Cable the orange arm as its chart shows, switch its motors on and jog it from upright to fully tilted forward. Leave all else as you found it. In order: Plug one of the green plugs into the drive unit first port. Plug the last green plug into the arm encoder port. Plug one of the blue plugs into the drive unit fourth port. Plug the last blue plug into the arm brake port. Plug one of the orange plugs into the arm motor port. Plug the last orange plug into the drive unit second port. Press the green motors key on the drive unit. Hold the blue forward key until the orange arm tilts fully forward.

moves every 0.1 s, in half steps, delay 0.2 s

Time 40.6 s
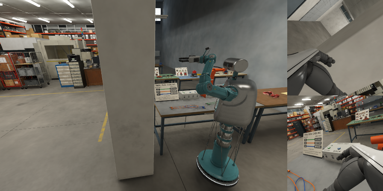C521 R763655687421553469463500593071t515488623i515605624m506543574e810650611 L597525547458494590590482541096t515512623i521394624m504394625e614576472

R498556501e485552501 L497554504e473570549
R500548500e487548502 L498548501500500500500e479562542
R500540500e492544502 L500542500e482552540
R500540500499500498500e493542504 L500540500e483550542
R500542500e492544502 L501542502e483550542
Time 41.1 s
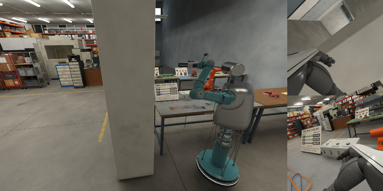C521 R762667687421553469463500593071t515488623i515605624m506543574e806662611 L596537548458494590590482540096t515512623i521394624m504394625e608592484

R500542500500500500500e492544502 L500542500e488546529
R502540499e492544502 L502540499e491538509
R502532499e493542504 L503532496e494526501
R500520500e494534505 L504518496e497514499
R500506500 L504504498
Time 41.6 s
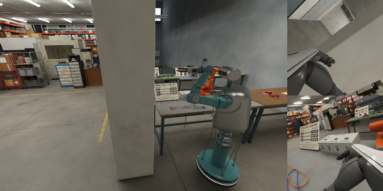C521 R763678687421554469464500593071t515488623i515605624m506543574e804674612 L596549548458494590590482540096t515512623i521394624m504394625e604605492

hold
hold
hold
L498502501
hold
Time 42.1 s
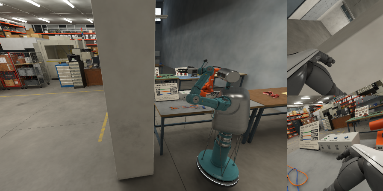C521 R763680687421553469463500593071t515488623i515605624m506543574e804678613 L597550547458494590590482540096t515512623i521394624m504394625e604606492

hold
hold
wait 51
R488542499501500502500t500505502i500489502
R478584500501502502500t500511502i500483502
R471604501t500512501i500485501
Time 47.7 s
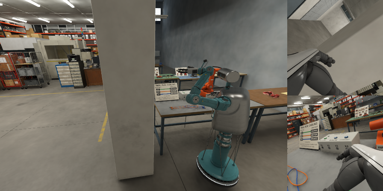C521 R763680687421553469463500593071t515488623i515605624m506543574e804678613 L597550547458494590590482540096t515512623i521394624m504394625e604606491

R471596501500502500500t500511500i500489500
R481562498i500489500
R493524499t500506499i500489500
Rt500510500i500489500
Rt500511500i500489500
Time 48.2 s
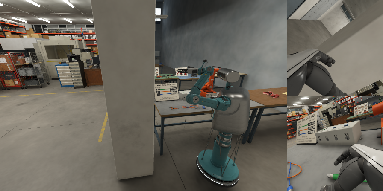C521 R757701687420552470465500594045t515503625i515583626m506543574e796685609 L597550547458494590590482541096t515512623i521394624m504394625e604606491

Rt500510500i500494500
Rt500510500i500495500
Rt500510500
Rt500501499i500495499
Rt500510498i501487497m500500498
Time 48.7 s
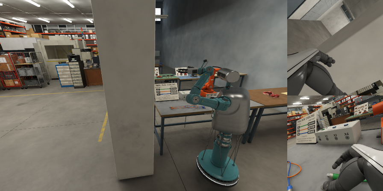C521 R756701687420553470465500594023t515519625i515570626m506543574e796685609 L597550547458494590590482540096t515512623i521394624m504394625e604606491

R495510507497500499500t500504500i500501500m500501500
R480532523494500496500t500507499i500497499m500500499
R473548531491500496500t500499501i499506501m500500501
R480546522
R491534509
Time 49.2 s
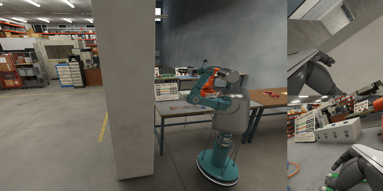C521 R754706690421553468465503593011t515527624i516563624m506544573e795685611 L597550547458494590590482540096t515512623i521394624m504394625e604606491

R498526501
R500520500i500501500
hold
hold
Rt500503500i500500501
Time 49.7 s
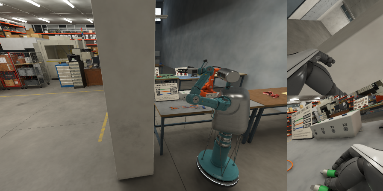C521 R752713692421553468465505593015t515525625i515567625m506543574e792686615 L597550547458494590590482540096t515512623i521394624m504394625e604606491

Rt500506500i500497501
Rt500506500i500496500
Rt500505500i500494500
Rt500505500i500493500
Rt500505500i500494500
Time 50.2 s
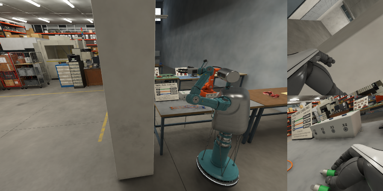C521 R752713692422553468465505593008t515531625i516565626m506543574e792686615 L597550547458494590590482540096t515512623i521394624m504394625e604606491

Rt500503499i500495499
Rt501513495i502485494m500500498
Rt502523491i504475489m500500497
Rt503528488i505472487m500500497
Rt502523491i503478491m500500497
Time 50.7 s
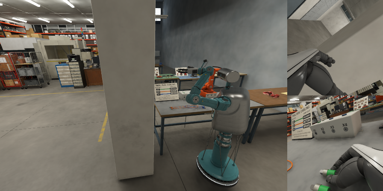C521 R752713692422553468465505593003t515533624i516559626m506544573e792686615 L597550547458494590590482540096t515512623i521394624m504394625e604607491

Rt501515495i501486495m500500497
Rt501514495i502487495m500500497
Rt502517494i503484494m500500497
Rt502520492i503481492m500500497
Rt502520493m500500497
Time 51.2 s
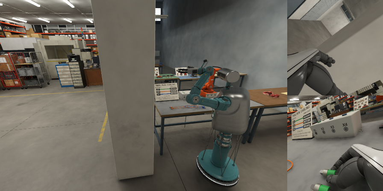C521 R752713692422553468465505593003t515533624i516559625m506544568e792686615 L597550547458494590590482540096t515512623i521394624m504394625e604606491

R500490500t503521492i504480492m500500497
R500462500t503524491i505477490m500500497
R495438503497502499500t502519493i503482493
R487442505492508497500t501514496i502487496m500501498
R478460505487514496500t502517494i503484494
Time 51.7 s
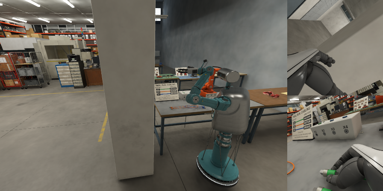C521 R752708692422553468465505594003t515534624i516559625m506544564e793686614 L597550547458494590590482540096t515512623i521394624m504394625e604607492

R479476504481520494500t502520493i503480492
R481484503477526494500t503522491i504477490
R480488505474528493500t503525490i505475489
R478490505473528496500t503527488i504473487
R476490505473526496500t505527489
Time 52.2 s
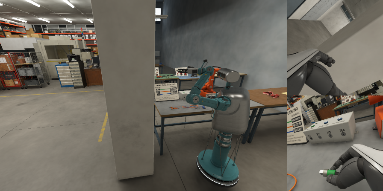C521 R747700693419552473482522596003t515534624i519559626m506545562e796684613 L597550547458494590590482541096t515512623i521394624m504394625e604606492

R476492505474526497500
R476490505475528499500
R475492504473528500500
R474492506472528503500t506524490i504475489
R474492506472526503500t505519493i502480492
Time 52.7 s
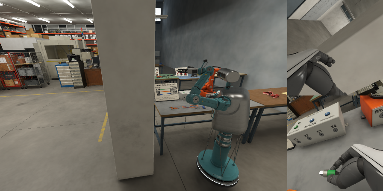C521 R741697695415549481505544589003t514534624i517559626m506545562e797683613 L597550547458494590590482541096t515512623i521394624m504394625e604606491

R476492505473526505500t505516495i503484494
R475492504473528505500t503512496i502488496
R475492504474528506500
R475492504475528508500
R475492504476528510500
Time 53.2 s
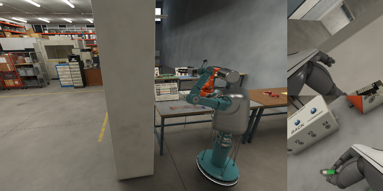C521 R734695697410542492524565572004t516534624i516560626m506545562e795684617 L597550547458494590590482541096t515512623i521394624m504394625e604606491

R475492504476526510500
R473492505477526512500
R473492505477528512500
R475494504478528514500
R475494504479528515500
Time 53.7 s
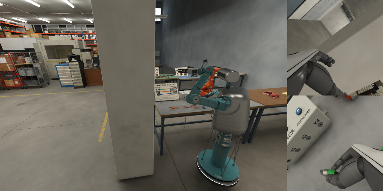C521 R727693699406532507531581549004t516534624i516560626m506545562e789686620 L597550547458494590590482541096t515512623i521394624m504394625e604606491

R475494504480526517500
R472492503480526517500
R474492502480528519500
R474492502482528518500t500512496i502487495
R474494502483528520500
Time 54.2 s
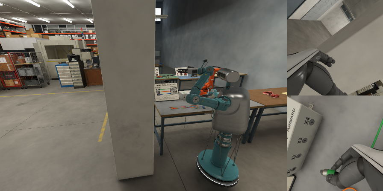C521 R720690701406521525528593525004t516534624i516560626m506545562e782690621 L597550547458494590590482541096t515512623i521394624m504394625e604606491

R472494503484528522500
R473494505486528521500
R473494505486526521500
R472494503487526522500
R471492501489528523500
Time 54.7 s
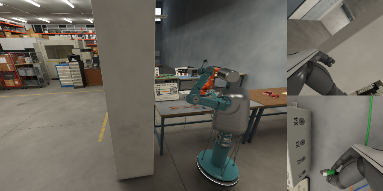C521 R714688702412510546514599506004t515534624i516560625m506545562e771694618 L597550547458494590590482541096t515512623i521394624m504394625e604606491

R472492503490528525500
R472494503492528524500
R471494504492528524500
R474494502495524521500
R487496500497514513500
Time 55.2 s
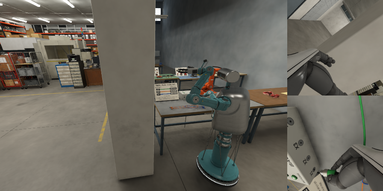C521 R707686704425497566492600496004t515534624i516560625m506545562e759698613 L597550547458494590590482541096t515512623i521394624m504394625e604606491

hold
hold
hold
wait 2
B502507498
B506521495
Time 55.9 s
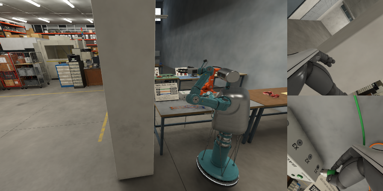C521 R705685704432492573484599495004t515534624i516560625m506545562e752699609 L597550547458494590590482540096t515512623i521394624m504394625e604606491

B510533493
B511538492
B509532493
B505517496
hold
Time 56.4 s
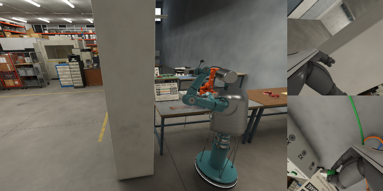C521 R697685698433492574484599495004t515534624i516560625m506545562e743699602 L586550542459494591590481539096t515512623i521394624m504394625e593606487

R504502504
hold
hold
hold
hold
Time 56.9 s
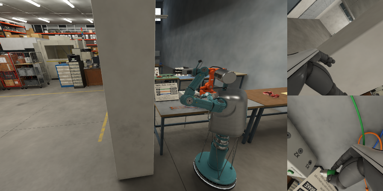C521 R695685696434492574484599495004t515534624i516560625m506545562e740699599 L583550541460494592591482538096t515512623i521394624m504394625e589606485

hold
hold
R477514525
R452528551
R439536562t501514496i502485495
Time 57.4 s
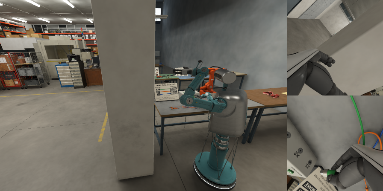C521 R695685696434492574484599496004t515534624i516560625m506545562e740699599 L583550541460494592591482538096t515512623i521394624m504394625e589606485

R439536560t502517495i503482494
R444536562t502519493i504480492
R448536562t502522492i504477491
R464536557t503525490i504474488
R477536548t504527489i502472487
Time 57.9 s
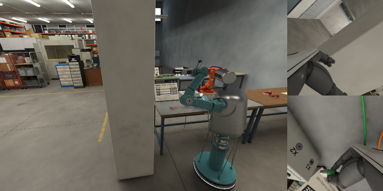C521 R681694710433492574483599496003t515534624i516560626m506545562e730696609 L583550541460494592591482538096t515512623i521394624m504394625e589606485

R489536544
R492532542
R496520527i504472487
R500508509
Rt506525490i504475488e508500503
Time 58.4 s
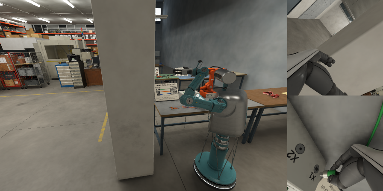C521 R675703723433492574483599496003t512534624i517559625m506545562e726691619 L583550541460494592591482538096t515512623i521394624m504394625e589606485

Rt505518494i503482493
Rt504513496i501486495
Ri501486495
Rt504514496
hold
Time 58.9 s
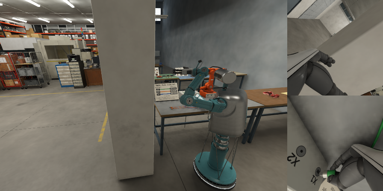C521 R675704725434492574484599495003t512534624i518559626m506545562e727690620 L583550541460494592591482538096t515512623i521394624m504394625e589606485

R501500502494500505500
R502500504480500514500
R502498504477500516500
R501500502
hold
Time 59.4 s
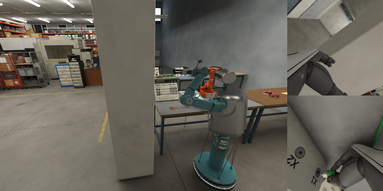C521 R675704725434494575479597490004t513533624i516559626m506545562e727689621 L583550541460494592591482538096t515512623i521394624m504394625e589606485

hold
hold
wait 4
R501502502504500496500
R500502504507502492500
R501500506505502493500
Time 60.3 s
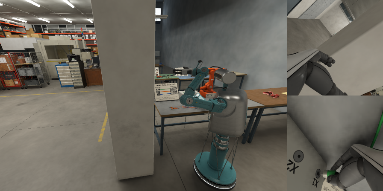C521 R676704725434495575475596484004t514533624i516559626m506545562e726688623 L583550541460494592591482538096t515512623i521394624m504394625e589606485

R498500505
R498500510
R498500510
R498500510
R500500509t502515495
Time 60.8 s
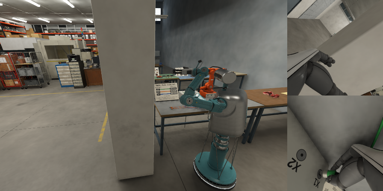C521 R676704727434496575479597488004t514533624i516559626m506545562e726688623 L583550541460494592591482538096t515512623i521394624m504394625e589606485

hold
Rt503517495i503483494
Rt504520493i504480492
Rt504522492i504477491
Rt505524491i504475489
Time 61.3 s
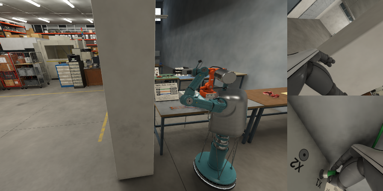C521 R675704728434496575479597487004t512533624i516559626m506545562e726687625 L583550541460494592591482538096t515512623i521394624m504394625e589606485

R500498504t505526490i503472487
R499496507t505528489i505471486
R498492510
R496490515
R498490519
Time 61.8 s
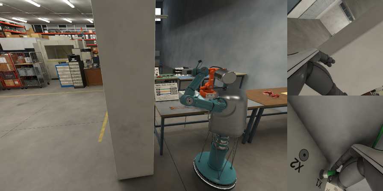C521 R675704728434496575479597487003t512534624i516559626m506545562e726687625 L583550541460494592591482538096t515512623i521394624m504394625e589606485

R498490519
R497490521
R497490521
R499490521
hold
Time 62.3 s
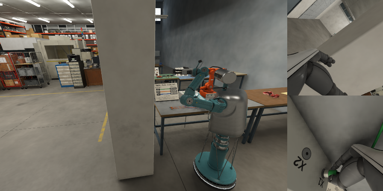C521 R675704730434497575480597486002t511535624i516560626m506545562e725685627 L583550541460494592591482538096t515512623i521394624m504394625e589606485

R498490519
R498490514
R499492507
R500496504
R499498503
R499500503
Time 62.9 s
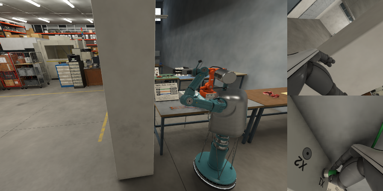C521 R675704730434497575480597486002t511536624i516560626m506545562e725686627 L583550541460494592591482538096t515512623i521394624m504394625e589606485

hold
R499498503
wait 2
R501496506
R503492510
R503490514
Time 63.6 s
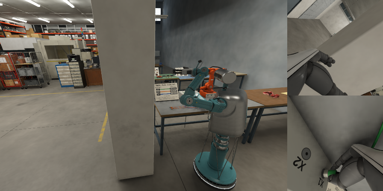C521 R675704729434496575479597487002t512535624i516560626m506545562e725686626 L583550541460494592591482538096t515512623i521394624m504394625e589606485

R502490517
R500488518
R499488521
hold
R497490517
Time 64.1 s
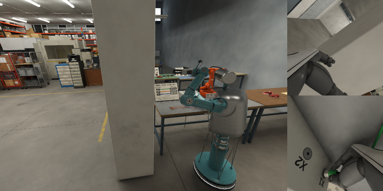C521 R675704730434497575480597486002t511536624i516560626m506545562e725685627 L583550541460494592591482538096t515512623i521394624m504394625e589606485

hold
R500490513
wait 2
R501492506
R502494499
R501496497
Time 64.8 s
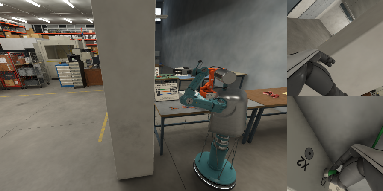C521 R675704731434497575480597486002t511536624i516560626m506545562e725685628 L583550541460494592591482538096t515512623i521394624m504394625e589606485

R502498495
hold
R501500497
hold
hold
hold
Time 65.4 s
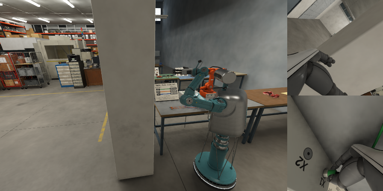C521 R675704730434496575479597487002t513535624i516560626m506545562e725686626 L583550541460494592591482538096t515512623i521394624m504394625e589606485

Rt502514495i502484494
Rt501500500i500499500
Rt500499500i500501500
Rt500499500i500501500
Rt500498500i500501500
Rt500497500i500502500
Rt501492500i499507499m500499504
Rt502492500i499507499
Ri499504499m500499508
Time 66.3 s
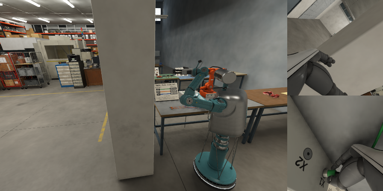C521 R675703730434496575479597488007t512532624i516564627m506545562e725686626 L583550541460494592591482538096t515512623i521394624m504394625e589606485

Rm500499507
Rm500500503
Rt501500500m500500502
R509500491m500500502
R523500475
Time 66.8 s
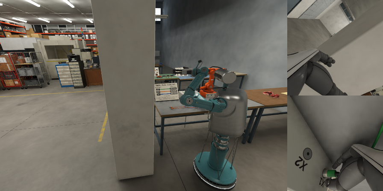C521 R675704730434496575479597488017t514524624i515570625m506543571e725686626 L583550541460494592591482538096t515512623i521394624m504394625e589606485

R533496463501500497500m500500502
R534486460501498493500m500501502
R529470461502498486500
R524452463504496478500e526510489
R519440466506496472500e512504496
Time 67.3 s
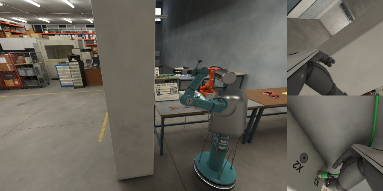C521 R682702722434498575483598488017t515524624i515570625m507543574e729690620 L583550541460494592591482538096t515512623i521394624m504394625e589606485

R517436467507496470500e491500500
R513448473503498476500
R506474486
R501492497501500497500
R498500501
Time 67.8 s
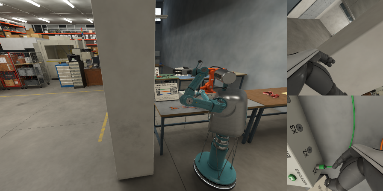C521 R686689714433510574506599491017t515524624i515570625m507544574e730692618 L583550541460494592591482538096t515512623i521394624m504394625e589607485

hold
hold
hold
R495498487503486492500t500502500i500498500
R490494471505474484500t501506499i501494499m500500498
R489492465507468479500t500502500i500498500m499500500
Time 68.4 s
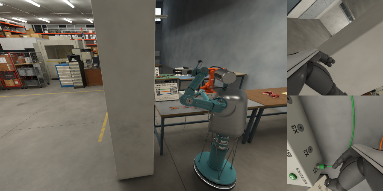C521 R686688713432510573506599492017t515524624i515570625m507544574e730692619 L583550541460494592591482538096t515512623i521394624m504394625e589607485

R487492466508466480500t500499500i500501500
R487494466508466480500m500500501
R487494466511468481500
R486492464512468483500
R486494464512468483500
